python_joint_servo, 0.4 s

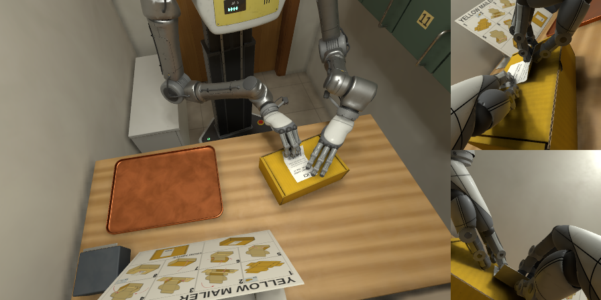R joints -1 11 -48 119 119 55 -119, 502 15 103, 73 3 -68, 68 2 73, 0, tips 18 45 133, 25 59 135, 7 60 135, -11 54 131. L joints 6 23 -26 117 36 -68 -16, 514 128 48, 7 -8 -99, -60 79 -11, 38, tips 32 -108 96, 29 -156 103, 5 -170 105, -20 -158 104. Torso joints 789. Base. Camera 807 -280 751, -52 11 -85, 32 94 -7
right.servo_j([-0.025, 0.190, -0.845, 2.077, 2.085, 0.951, -2.077])
right.gripper.move(0.000)
right.move_thumb(0.018, 0.045, 0.133)
right.move_index(0.025, 0.059, 0.135)
right.move_middle(0.007, 0.060, 0.135)
right.move_ring(-0.011, 0.054, 0.131)
left.servo_j([0.107, 0.394, -0.455, 2.042, 0.626, -1.195, -0.281])
left.gripper.move(0.038)
left.move_thumb(0.032, -0.108, 0.096)
left.move_index(0.029, -0.156, 0.103)
left.move_middle(0.005, -0.170, 0.105)
left.move_ring(-0.020, -0.158, 0.104)
torso.move(0.789)
base.move(0.000, 0.000, 0.000)

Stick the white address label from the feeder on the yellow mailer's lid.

right.servo_j([0.100, 0.186, -0.744, 2.124, 2.547, 1.193, -2.338])
right.gripper.move(0.015)
right.move_thumb(0.016, 0.033, 0.133)
right.move_index(0.025, 0.068, 0.135)
right.move_middle(0.007, 0.070, 0.135)
right.move_ring(-0.011, 0.066, 0.131)
left.servo_j([0.134, 0.390, -0.480, 2.012, 0.604, -1.253, -0.256])
left.gripper.move(0.041)
left.move_thumb(0.029, -0.097, 0.109)
left.move_index(0.030, -0.152, 0.108)
left.move_middle(0.004, -0.158, 0.118)
left.move_ring(-0.019, -0.152, 0.110)
torso.move(0.787)
